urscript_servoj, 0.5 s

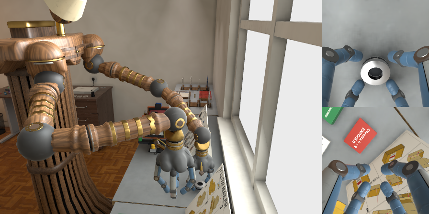R joints 69 81 -90 101 81 -92 32, 657 -461 239, 0 0 -100, 100 -1 0, 36, tips 0 -28 179, 28 0 179, 0 28 179, -28 0 179. L joints -6 75 -104 48 87 -70 100, 760 -141 26, 0 0 -100, -71 -70 0, 74, tips 0 46 179, 47 0 179, 0 -47 178, -47 0 179. Torso joints 387. Base. Camera 724 -1199 835, -14 93 -34, 99 14 -2
servoj([1.2040, 1.4212, -1.5632, 1.7604, 1.4171, -1.6019, 0.5592]) # right
rq_move(208) # right
set_thumb([0.000, -0.028, 0.179]) # right
set_index([0.028, 0.000, 0.179]) # right
set_middle([0.000, 0.028, 0.179]) # right
set_ring([-0.028, 0.000, 0.179]) # right
servoj([-0.1015, 1.3034, -1.8081, 0.8290, 1.5246, -1.2160, 1.7530]) # left
rq_move(159) # left
set_thumb([0.000, 0.046, 0.179]) # left
set_index([0.047, 0.000, 0.179]) # left
set_middle([0.000, -0.047, 0.178]) # left
set_ring([-0.047, 0.000, 0.179]) # left
set_torso([0.387])
set_base([0.000, 0.000, 0.0000])

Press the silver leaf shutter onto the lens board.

set_index([0.029, 0.000, 0.179]) # right
servoj([-0.0997, 1.3043, -1.8090, 0.8329, 1.5231, -1.2150, 1.7558]) # left
rq_move(191) # left
set_thumb([0.000, 0.033, 0.179]) # left
set_index([0.033, 0.000, 0.179]) # left
set_middle([0.000, -0.034, 0.178]) # left
set_ring([-0.032, 0.000, 0.179]) # left
